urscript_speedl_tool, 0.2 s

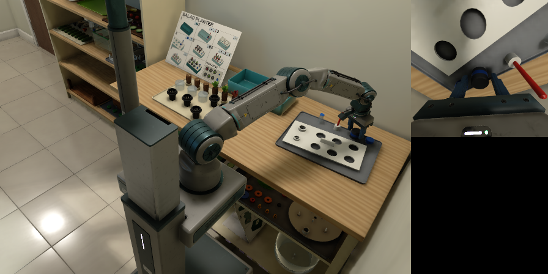R 694 868 1063, 24 96 12, -43 0 90, 53. Base. Camera 906, 2 66 75, 100 -4 0

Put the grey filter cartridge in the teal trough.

speedl(in_tool([0.004, 0.002, 0.004, 0.00, 0.00, 0.00]), a=5)
rq_move(131)
set_base([0.000, 0.000, 0.00])
